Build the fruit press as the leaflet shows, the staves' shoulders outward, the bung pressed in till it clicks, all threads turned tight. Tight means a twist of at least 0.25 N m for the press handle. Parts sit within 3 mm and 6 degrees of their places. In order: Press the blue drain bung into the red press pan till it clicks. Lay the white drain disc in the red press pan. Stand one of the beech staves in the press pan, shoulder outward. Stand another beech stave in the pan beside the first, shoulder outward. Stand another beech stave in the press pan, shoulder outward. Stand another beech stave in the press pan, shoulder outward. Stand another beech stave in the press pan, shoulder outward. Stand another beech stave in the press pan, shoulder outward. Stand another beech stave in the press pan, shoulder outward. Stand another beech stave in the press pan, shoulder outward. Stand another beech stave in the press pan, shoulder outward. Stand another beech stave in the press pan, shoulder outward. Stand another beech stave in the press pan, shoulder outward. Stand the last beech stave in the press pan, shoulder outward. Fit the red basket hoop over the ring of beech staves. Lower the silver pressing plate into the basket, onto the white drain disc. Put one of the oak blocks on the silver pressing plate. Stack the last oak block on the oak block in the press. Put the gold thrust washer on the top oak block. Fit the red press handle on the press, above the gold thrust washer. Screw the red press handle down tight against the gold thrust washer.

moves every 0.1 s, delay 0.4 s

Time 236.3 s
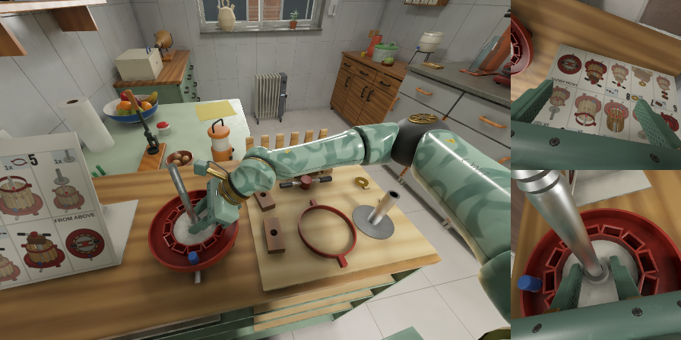C544 R465600314427567485480500598047e576546324 L398544281495599516403499474110e369519213 E484543

hold
R508491501499500500500
R517484503499500499500
R522480505500500497500
R525479508501500494495
R530474516503500487500
R536469527504500479489
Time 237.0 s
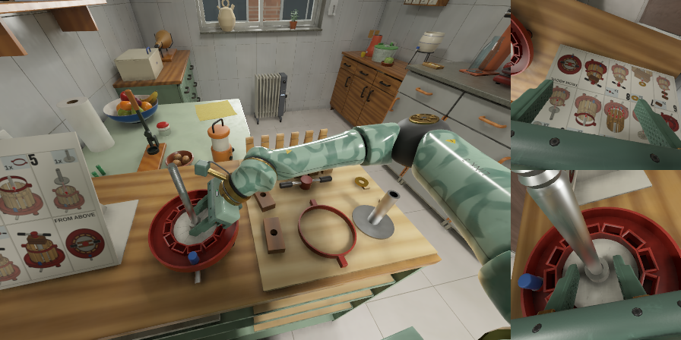C544 R467598314427567485480500598047e577546324 L398545281495599516403499474110e369519213 E484543

R537468537505500473500
R536469545506500469495e477445496
R533471551506501468500
R530474554506501470500
R524482551505501475500
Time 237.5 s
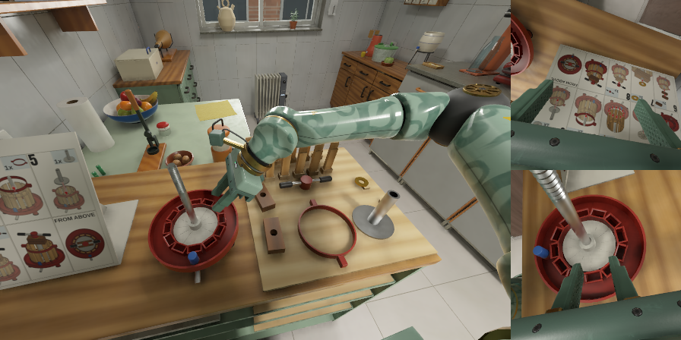C544 R482585322442581488480500598036e586531321 L398544281495599516403499474110e369519213 E484543

R518490544504501482500
R511502531503500490500
R506512518501500495497
R503514508501500498500
R501510502
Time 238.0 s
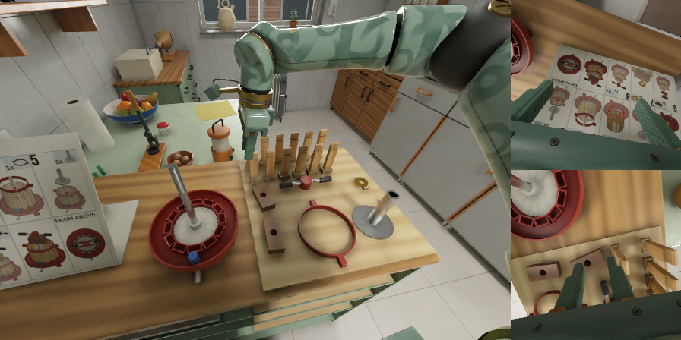C544 R499572350491600497482501598031e569509319 L398545281495599516403499474110e369519213 E484543

R500505500
hold
hold
hold
R500509499
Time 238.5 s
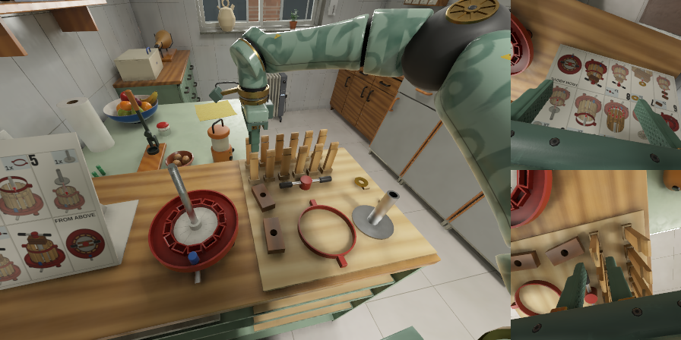C544 R503577359500600499482501598028e563510320 L398545281495599516403499474110e369519213 E484543

R500518499
R501518500
R501512500
R500505499
R500501499
